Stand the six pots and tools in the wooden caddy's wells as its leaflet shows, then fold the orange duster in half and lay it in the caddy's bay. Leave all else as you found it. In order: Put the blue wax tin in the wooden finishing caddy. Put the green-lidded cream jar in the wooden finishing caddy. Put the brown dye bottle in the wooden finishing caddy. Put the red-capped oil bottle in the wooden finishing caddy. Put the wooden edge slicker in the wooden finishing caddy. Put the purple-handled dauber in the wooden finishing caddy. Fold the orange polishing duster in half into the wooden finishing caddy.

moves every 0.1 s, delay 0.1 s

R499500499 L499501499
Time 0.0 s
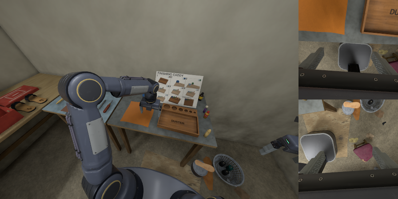C545 R641623282500600500596500472110e587543229 L506640355500600500596500472110e457547304

B504499501
B514496502
B528493504
B542489506
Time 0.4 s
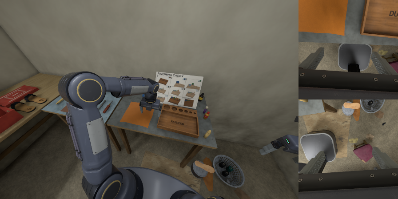C544 R641623282500600500596500472110e588543230 L506640355500600500596500472110e458548305

B552487507
B558485508
B561485509
B561485509
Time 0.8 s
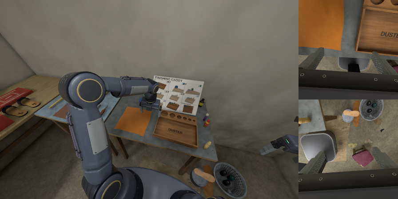C545 R641623282500600500596500472110e587543230 L506640355500600500596500472110e458548304

B555486508
B545488507
B534491505
B521495503
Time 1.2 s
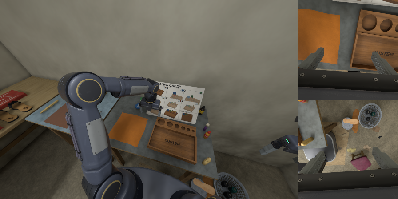C545 R641623282500600500596500472110e587543228 L506640354500600500596500472110e457547303

hold
hold
hold
hold
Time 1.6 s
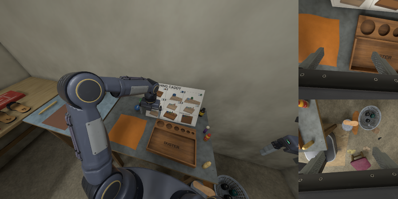C545 R641623282500600500596500472110e587543229 L506640354500600500596500472110e457547304

R500502502
hold
hold
L499500499
hold
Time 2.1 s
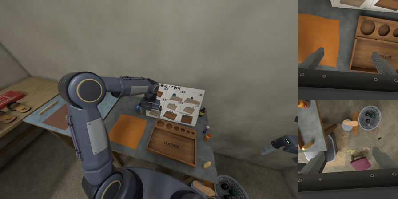C545 R641623282500600500596500472110e587543229 L506640355500600500596500472110e457547304

hold
L493506510500501500497
L486511522500501500495
L479517532500501500500
L475519538
